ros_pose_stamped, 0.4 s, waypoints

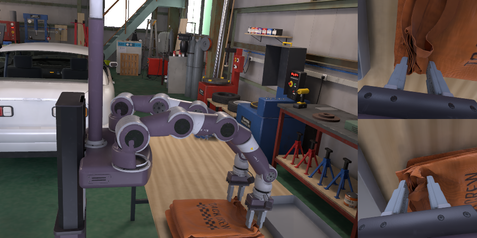R 559 -179 918, -9 0 -100, -100 0 9, 39. L 557 23 919, -10 -1 -100, -100 0 10, 39. Base. Camera -44 -1231 1654, 23 93 -27, 97 -22 7
right_pose: {position: {x: 0.5595, y: -0.1788, z: 0.9181}, orientation: {x: 0.708, y: -0.705, z: -0.030, w: 0.030}}
right_gripper: {position: 0.0385}
left_pose: {position: {x: 0.5566, y: 0.0230, z: 0.9195}, orientation: {x: 0.707, y: -0.706, z: -0.029, w: 0.039}}
left_gripper: {position: 0.0385}
base: {forward: 0.0000, left: 0.0000, turn_left: 0.000}

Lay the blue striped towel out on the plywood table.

right_pose: {position: {x: 0.6045, y: -0.1783, z: 0.9180}, orientation: {x: 0.708, y: -0.705, z: 0.019, w: -0.020}}
right_gripper: {position: 0.0343}
left_pose: {position: {x: 0.6015, y: 0.0233, z: 0.9182}, orientation: {x: 0.707, y: -0.707, z: 0.022, w: -0.012}}
left_gripper: {position: 0.0358}
